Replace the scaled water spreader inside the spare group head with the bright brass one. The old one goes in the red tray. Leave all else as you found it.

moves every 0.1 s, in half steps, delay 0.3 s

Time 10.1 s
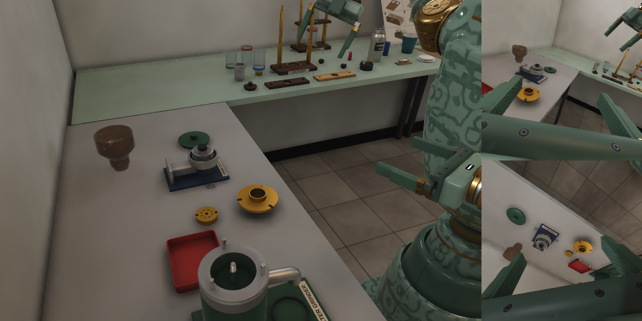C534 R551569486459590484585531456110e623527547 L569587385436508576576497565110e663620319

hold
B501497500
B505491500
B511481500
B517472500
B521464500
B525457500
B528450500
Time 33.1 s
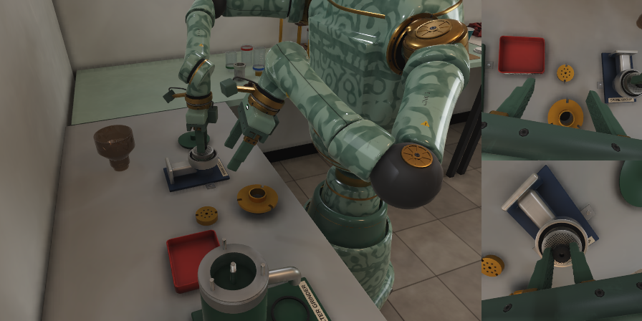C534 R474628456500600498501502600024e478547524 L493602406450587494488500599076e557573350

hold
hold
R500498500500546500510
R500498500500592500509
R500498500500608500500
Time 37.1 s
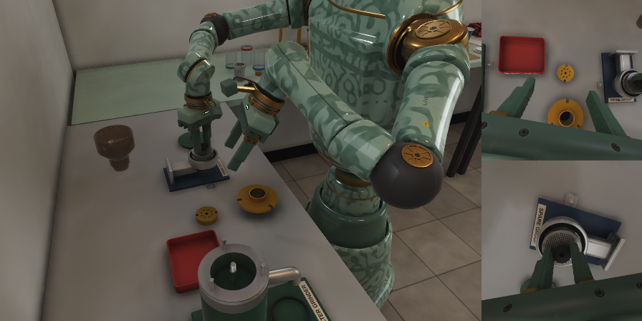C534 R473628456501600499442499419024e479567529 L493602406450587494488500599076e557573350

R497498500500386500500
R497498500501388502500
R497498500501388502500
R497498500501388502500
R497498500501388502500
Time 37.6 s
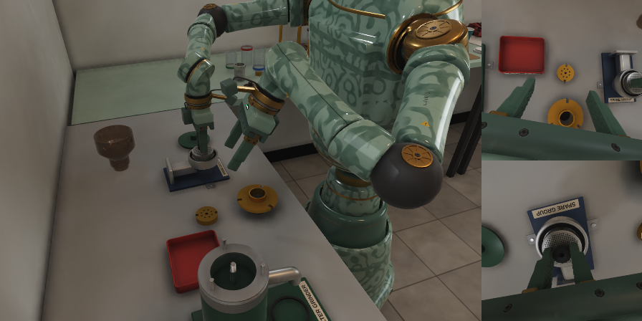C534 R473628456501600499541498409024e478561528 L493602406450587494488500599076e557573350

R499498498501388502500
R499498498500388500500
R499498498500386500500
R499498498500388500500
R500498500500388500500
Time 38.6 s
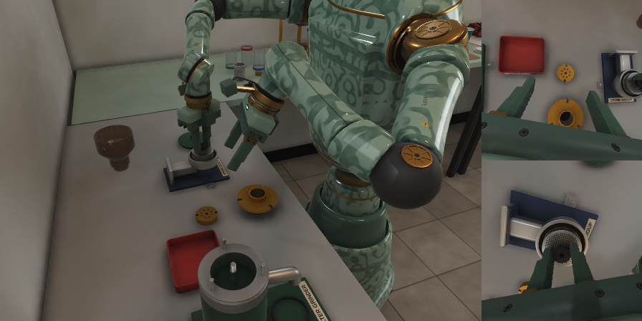C534 R473628456501600499559501581024e478549525 L493602406450587494488500599076e557573350

R502498499503396500500
R500498500500434500500
hold
hold
R500498500500500500500
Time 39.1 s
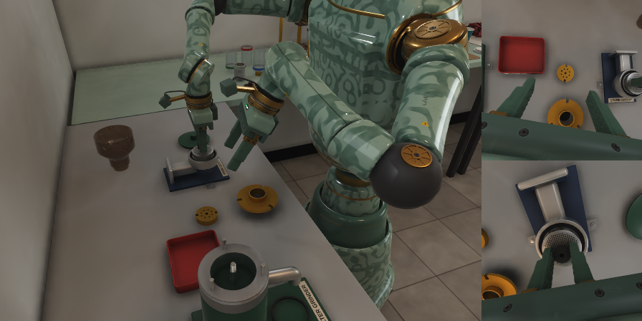C534 R474628456500600499466501594024e478545523 L493602406450587494488500599076e557573350

hold
R500498500500508500510
R500498500500546500508
R500498500500586500500e498516507
R501500502500606500500
R501500502498610501500
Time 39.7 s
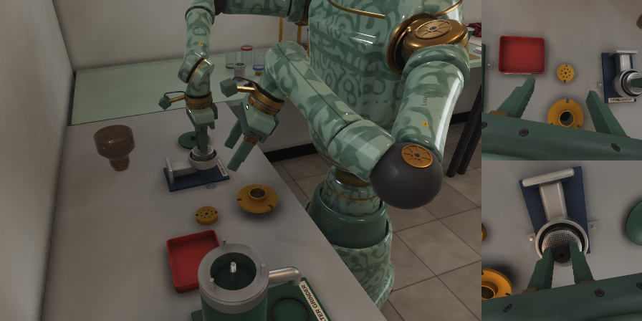C534 R474628456501600499464501593024e478545523 L493602406450587494488500599076e557573350

R503500500498610501500
R503500500500610500500
R501500502500610500500
R500498500498610501500
R500500500498610501500
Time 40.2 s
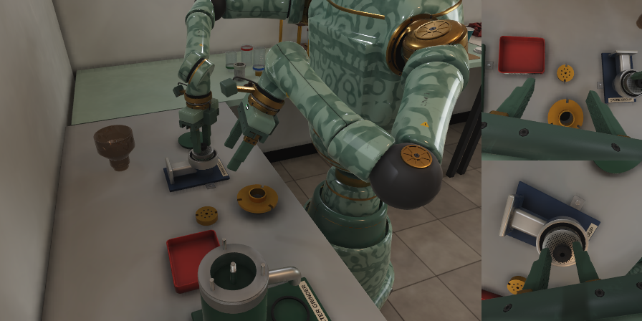C534 R474628456500600499562501579032e478549525 L493602406450587494488500599076e557573350

R500500500500610500500
R501500502500610500500
R501500502498610501500
R502498499498610501500
R502498499500610500500
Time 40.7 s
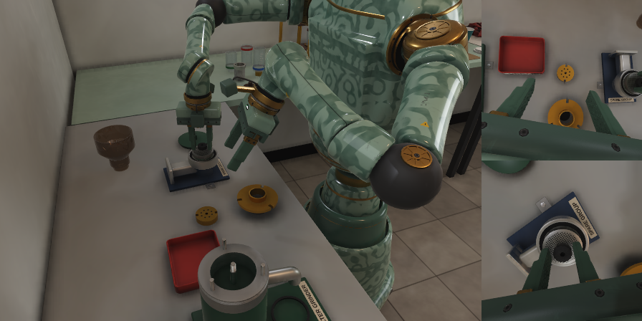C534 R473628456501600499599499487032e478553526 L493602406450587494488500599076e557573350

R500500500500608500500
R501500502498610501500
R501500502498610501500
R501500502500610500500
R500500500500610500500
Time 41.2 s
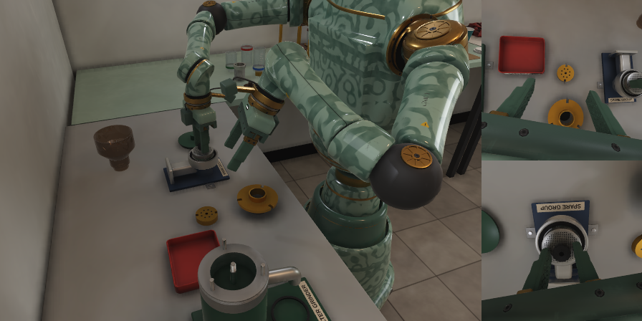C534 R473628456501600499540499408032e478559528 L493602406450587494488500599076e557573350

R500498500500610500500
R503498500500610500500
R503500500500608500500
R502500499500608500500e508534501
R500500500500610500500
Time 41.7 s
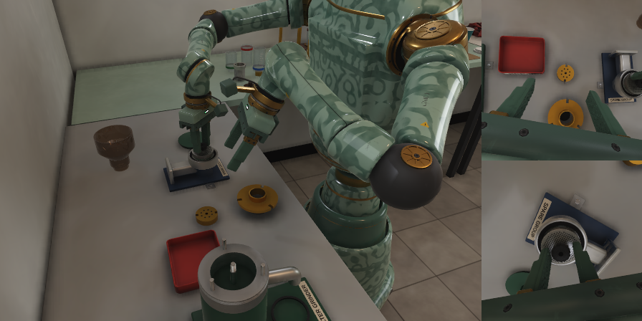C534 R473628456500600499450499413032e479565529 L493602406450587494488500599076e557573350

R500500500500610500500
R502500499498602501487
R503498500501566502500
R501498502501522502500
R498498501500462500500
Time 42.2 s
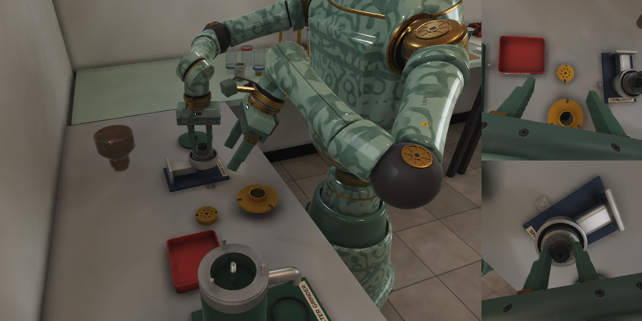C534 R473628456501600499400501508032e481573529 L493602406450587494488500599076e557573350

R498498501500414500500
R498498501500392500493
R498498501500386500504
R498498501500388500500
R498498501501386502500
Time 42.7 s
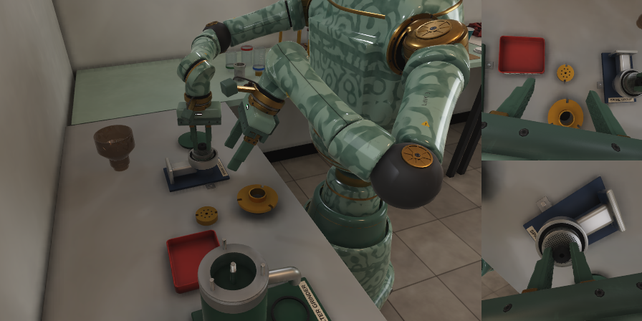C534 R473628456501600499400501497024e481573529 L493602406450587494488500599076e557573350

R498498501501386502500
R498498501501386502500
R498498501501388502500
R497498500501388502500
R497498500501386502500
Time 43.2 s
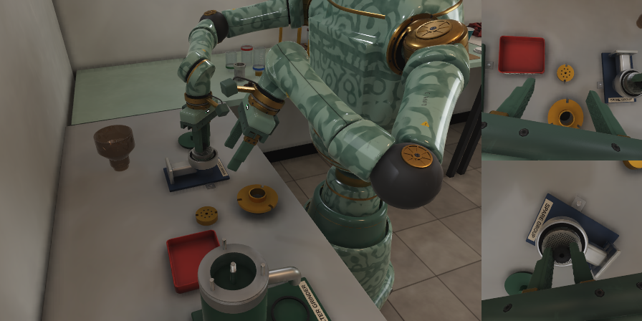C534 R473628456501600499462499408024e479565529 L493602406450587494488500599076e557573350

R497498500501386502500
R497498500501388502500
R497498500501386502500
R497498500501386502500
R497498500501386502500
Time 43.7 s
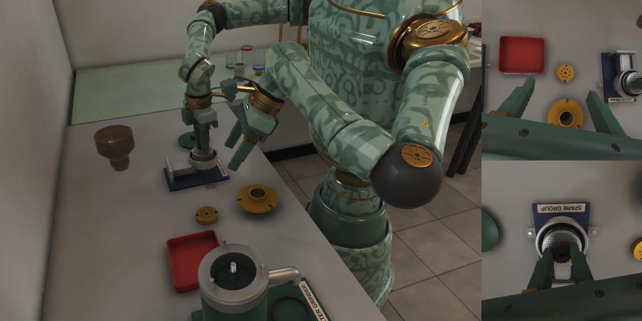C534 R474628456501600498560498420024e478558528 L493602406450587494488500599076e557573350

R499498498501386502500
R499498498501388502500e501486494
R499498498500388500500
R499498498500386500500
R499498498500386500500
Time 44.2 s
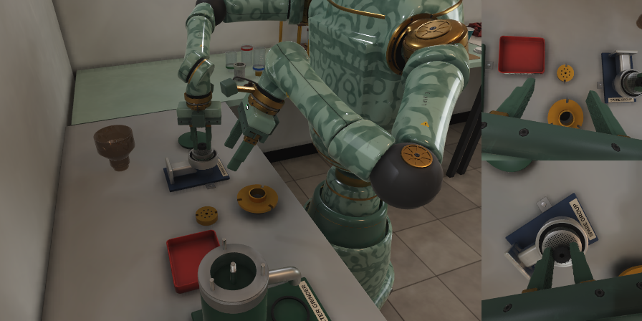C534 R473628456501600499599499512024e478552526 L493602406450587494488500599076e557573350

R500498500500388500500
R500498500500388500500
R502496499501388502500
R502496499501388502500
R500496500502390499500
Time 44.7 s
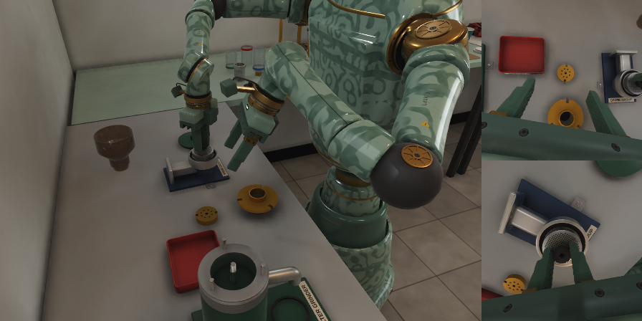C534 R473627456501600499539501592024e478548525 L493602406450587494488500599076e557573350

R501496502502390499500
R501498502500398500500
R503498500500436500500
R500498500500476500500
hold
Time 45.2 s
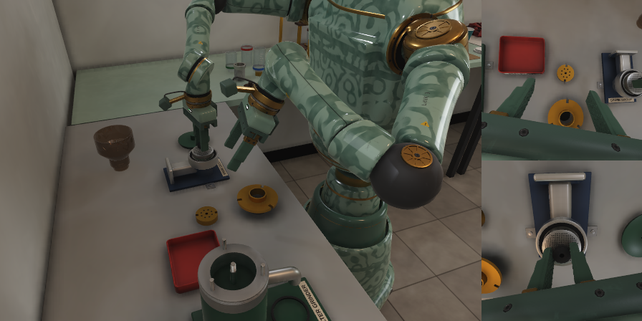C534 R473627456500600499440501580024e478544523 L493602406450587494488500599076e557573350

hold
R501484502
R500466503500502503500 L500498503
R487448510496510508500 L493498520500504500500
R473440521491518512500 L486500541500510500500
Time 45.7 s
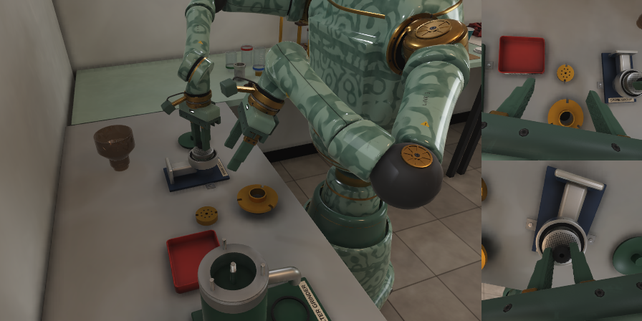C534 R473627456501600498426501567024e479543523 L493602406450587494488500599076e557573350

R454440535488524517500 L477500565500514500500e446490528
R439448549486526521500 L470498583500516500500e432474536
R426464558486526521500 L468498590501518502500e428462544
R420480566486526521500 L467500593501518502500e431456548
R415492570487526522500 L467508593500520500500e434458552
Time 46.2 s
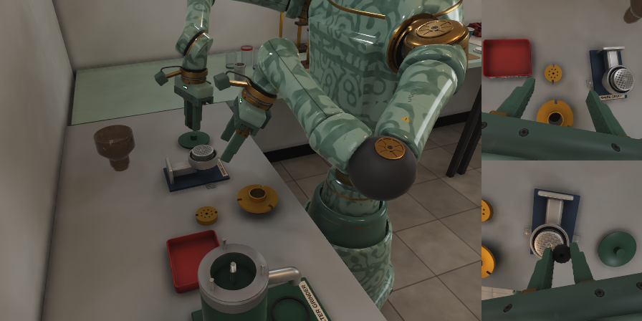C534 R466612461489599492437499577024e479534532 L489602416450587498496500600076e550572354

R414496572487526522500 L468516590500522500500e442464556
R418498570487524520500 L471532585501522502500e453478553
R424498565489524518500 L474548578501522502500e463504551
R439498551492520516500 L478562567503520500500
R457496535494512512500 L484566552503518500500
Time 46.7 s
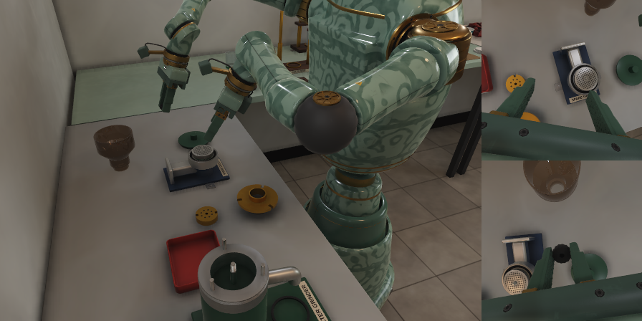C534 R443609480467593485458500591024e482534552 L479605441450586507514501599076e531562368

R479498518495506506500 L491554534501514502500
L496538521501510502500
L498520511
hold
hold
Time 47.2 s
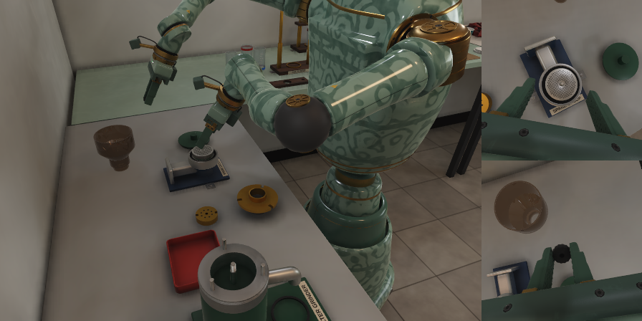C534 R430608490456588483470503595024e484537561 L474620455452586515530500595076e525568379

L502500499
hold
hold
R502498499
L502498499
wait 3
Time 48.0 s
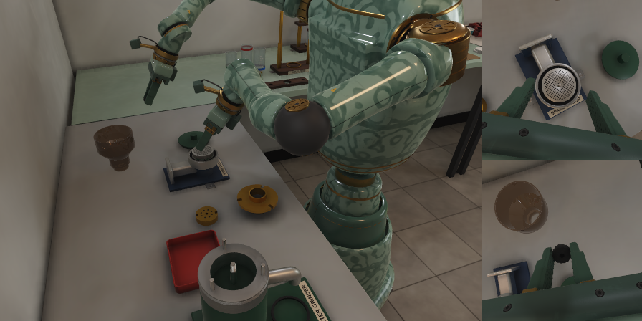C534 R431608490456588483469503595024e484537561 L474622456452586516531500595076e525570380

L492512503
L482526506
L482530506
L488526504
L496522501
L500520500
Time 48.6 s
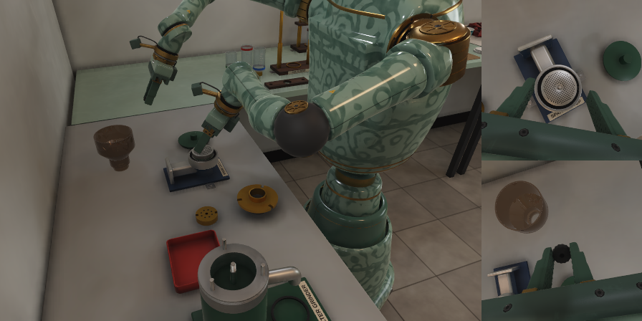C534 R431608490456588483469503595024e484537561 L472624456452586516531500595076e525572381

hold
L500502500
hold
L500498500500500500478
hold
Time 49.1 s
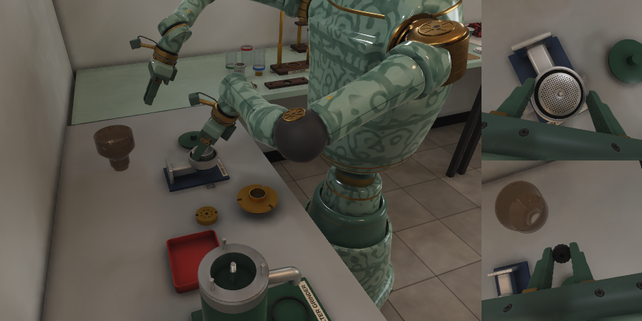C534 R431608490456588483469503595024e484537561 L470630457452586516531500595076e525575383

hold
R503498500
L503500500500502500494
hold
L501498502500500500500
hold
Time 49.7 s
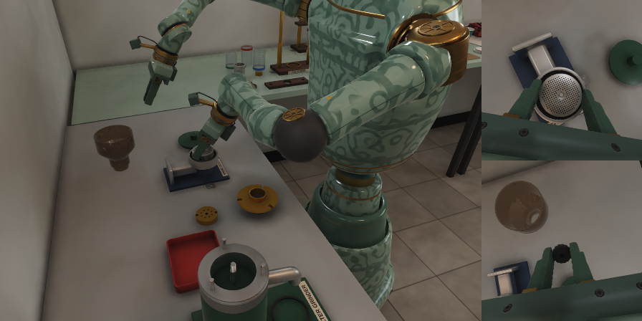C534 R431608489456588483469503595024e484537561 L470630457452586516531500595059e525575383

hold
L501490502
L501482502
L501472502
L500464497
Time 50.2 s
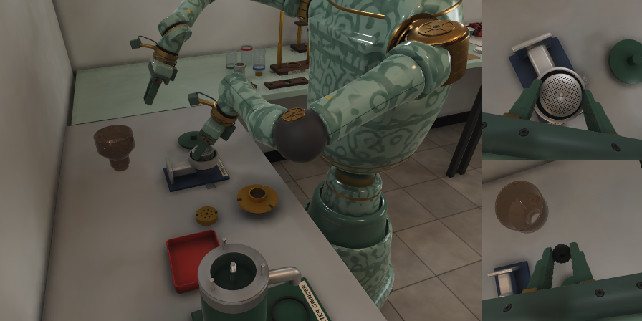C534 R431608489456588483469503595024e484537561 L470630457452586516531500595059e525575383

L491458482500494500500
L479456458500488500500
L465464437500486500500
L455478421500486500500
L452490413500486500500
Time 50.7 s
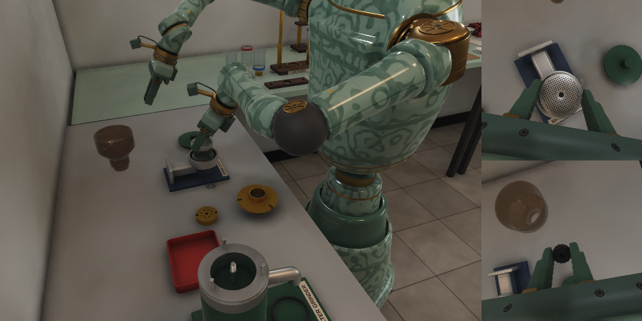C534 R431608490456588483469503595024e484537561 L470624456452586516531500595059e525571381

L451502412498486501500
L453520415498484501500
L456540423500484500500
L463560435500484500500
L471574445498484501500
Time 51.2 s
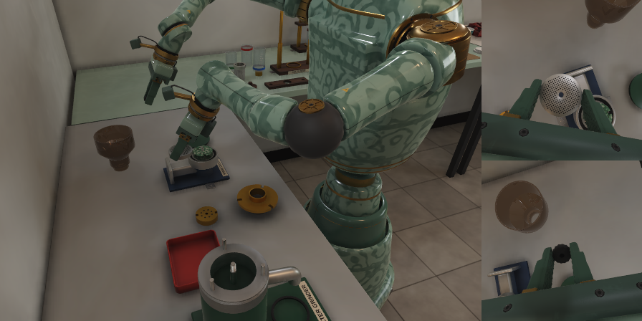C534 R431608490456588483469503595024e484537561 L459617437450586510518500598059e529567373

L479582456500486503500
L485580466500488503500
L489564478498490501500
L494546489500494500500
L499532496
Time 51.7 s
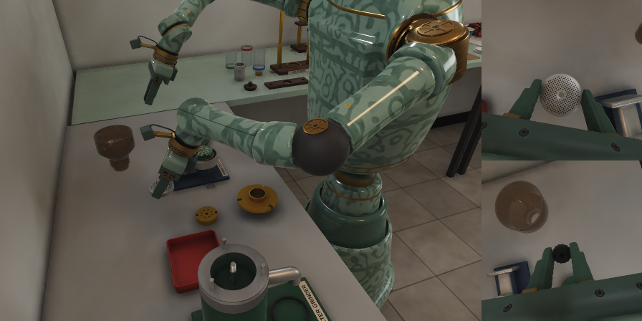C534 R431608490456588483469503595024e484537561 L449632418450586502504500600059e532576372

L500522497
L500512500
hold
L501498502
hold
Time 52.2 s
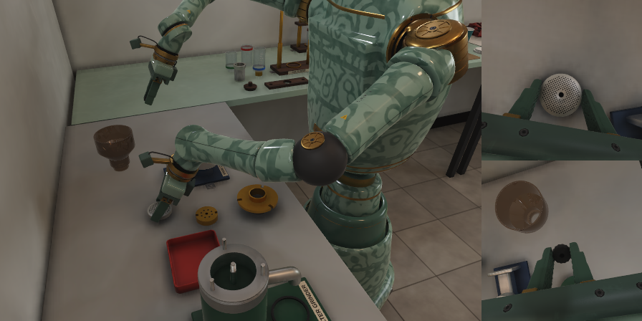C534 R431608489456588483469503595024e484537561 L446647413449586499498500600059e533583375

hold
hold
L500498500500500500516
hold
hold
hold
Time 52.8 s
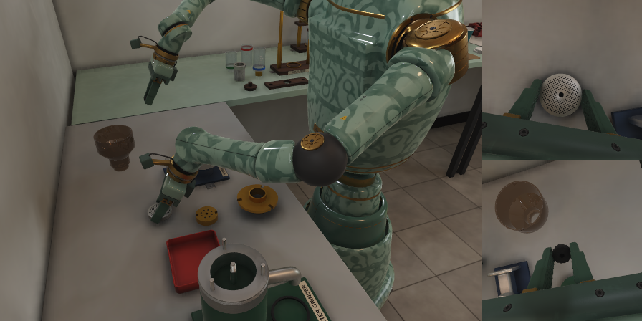C534 R431608490456588483469503595024e484537561 L446647413449586499498500600059e533583376

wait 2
L503484500
L501468502500500500496
L506450508500504500500
L513434520500508500500
L520420533499512498500
L525416546499516498500
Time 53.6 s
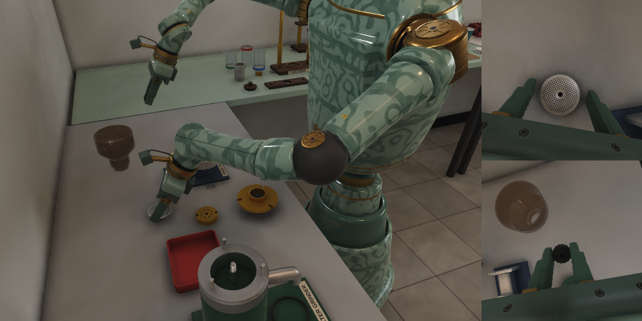C534 R431608490456588483469503595024e484537561 L446644413449586499498500600071e533581375

L533426560499518498500
L541442574500516497500
L548464584500516497500
L552484591502516499500
L554496595502514499500e477494533
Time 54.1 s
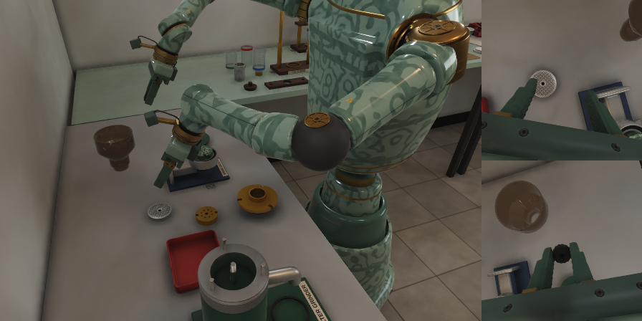C534 R431608490456588483469503595024e484537561 L452624424450586505510501599071e531571371

L552504591499512498500
L544516577499514498500
L535526559502514499500
L522532536502510499500
L509534516
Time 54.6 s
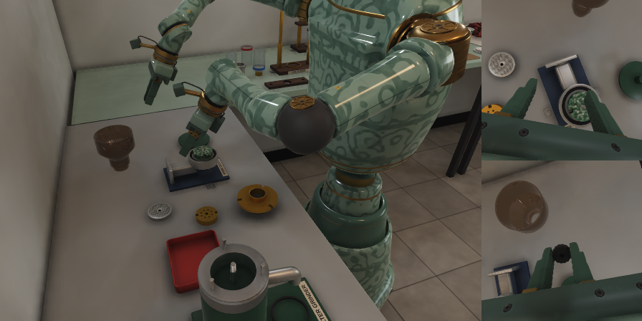C534 R431608489456588483469503595024e484537561 L465620448452587511523501597071e525568379

L504534505500502500500
L501530502
L500516500
hold
hold
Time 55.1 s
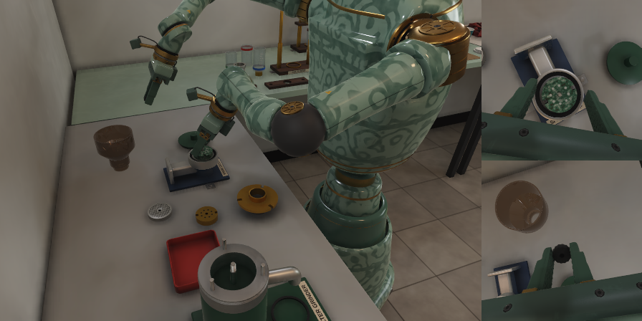C534 R431608490456588483469503595024e484537561 L470628457454587515531500595071e524573383

hold
L502498499500500500478
hold
hold
hold
hold
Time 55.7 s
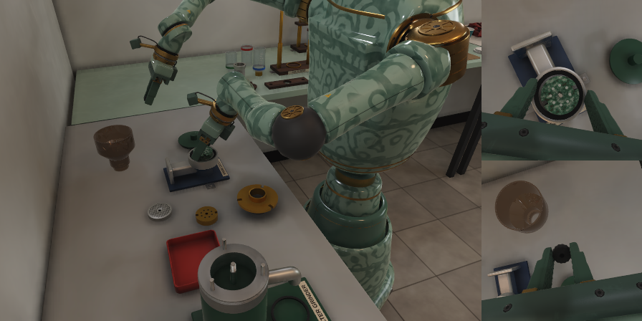C534 R431608490456588483469503595024e484537561 L470631457453587515531500595059e525575384

L501500502500500500492
hold
hold
L501488502
L501474502
L501458502
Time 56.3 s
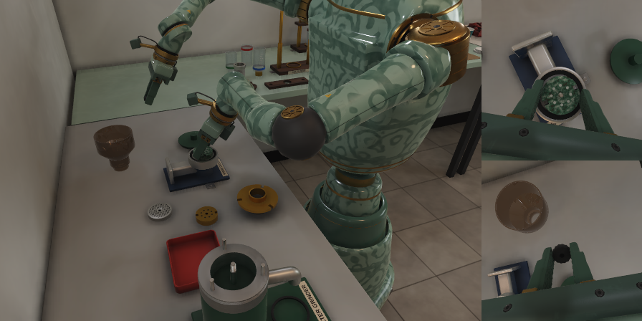C534 R431608489456588483469503595024e484537561 L470631457453587515531500595054e525575384

L502450496501498502500
L502452473501490502500
L502460446500482500500
L503472418500480500500
L505484401500480500500
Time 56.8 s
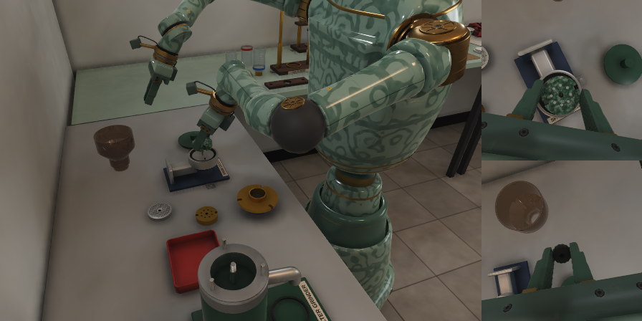C534 R431608490456588483469503595024e484537561 L470622456453587514529500596054e524570383

L507494397500482500500
L506496395500480500500
L506498395499480498500
L506500395499480498500
L507500397500478500500
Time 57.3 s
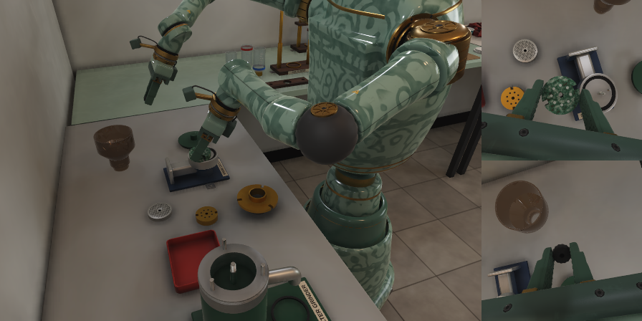C534 R431608489456588483469503595024e484537561 L471617435451587507514500599054e532566368

L509498396498478501500
L508500394498478501500
L507508397500478500500
L505524401500478500500
L507540410500478500500
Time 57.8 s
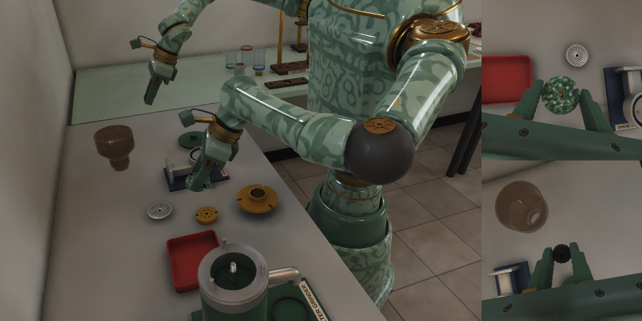C534 R431608489456588483469503595024e484537561 L473617403451587496492500600054e547565354

L506556422500476500500e527516489
L506562438498478501500
L504552459498484501500
L505538476500490500500
L503520490
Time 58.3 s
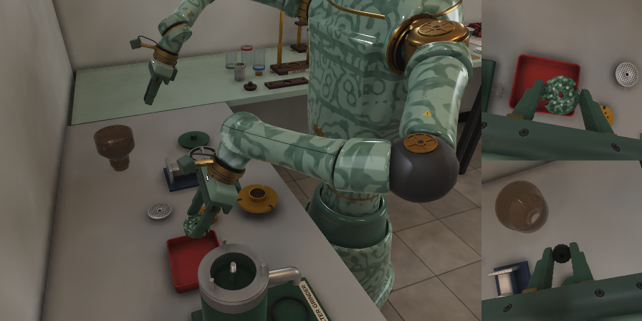C534 R431608489456588483469503595024e484537561 L475628379453587486471499596054e559568348

hold
hold
L501496502
hold
hold
hold
